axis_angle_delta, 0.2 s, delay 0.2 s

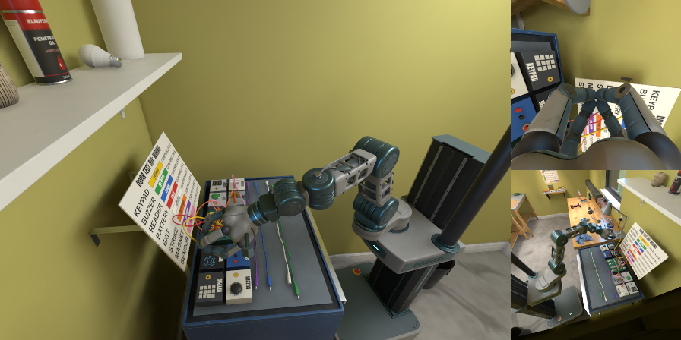R 811 125 1164, 82 -14 -55, 28 -75 60, 6, tips 0 -13 156, 13 0 156, 0 13 156, -13 0 157. Base. Camera 771 561 1676, -19 -81 -55, -97 23 -1

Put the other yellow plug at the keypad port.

position: 3.2 -0.5 -7.5; rotation: 0.05 -1.00 -0.07 3.1; gripper: 0.0; thumb: 0.0 2.6 -1.8; index: -3.8 0.0 -3.2; middle: 0.0 -3.8 -3.1; ring: 3.9 0.0 -3.2
